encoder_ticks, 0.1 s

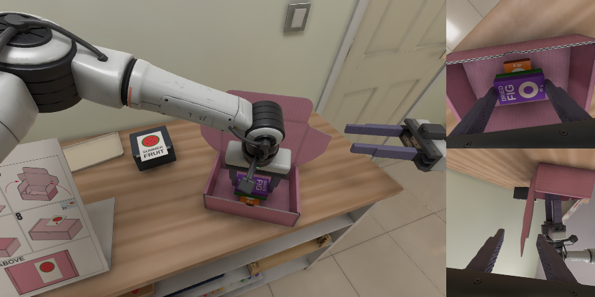R joints 50 51 -43 53 148 -89 -94, 543 -273 176, 13 99 -9, -99 13 0, 62. L joints 102 4 -113 91 -93 65 -99, 474 -39 49, 24 -3 -97, 12 99 0, 88. Torso joints 387. Base. Head 6 45. Camera 151 8 499, 71 7 -70, 10 -99 0
2614,2629,1557,2653,3732,1032,979,62,3205,2091,764,3082,992,2793,926,88,387,0,0,2048,2113,2557

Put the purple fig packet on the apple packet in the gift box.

2614,2629,1557,2653,3732,1032,979,62,3205,2091,764,3083,991,2792,926,98,387,0,0,2048,2113,2557
